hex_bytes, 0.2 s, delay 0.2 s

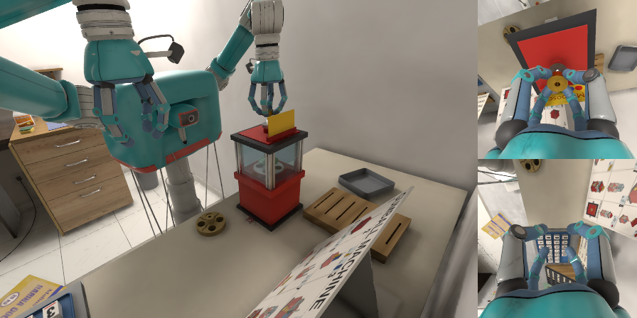R -165 102 321, -1 100 1, -9 1 -100, 43, tips 0 -28 123, 28 0 123, 0 28 123, -28 0 123. L 67 152 584, 0 100 0, 32 0 95, 25, tips 0 20 122, 20 0 122, 0 -19 122, -19 0 122. Base. Camera 484, -3 45 89, 100 7 0

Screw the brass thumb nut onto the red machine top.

800800800800800800A848008008008008008008008008008008008007FB804816800800800EBB800800800800800800800800800800800800800800800
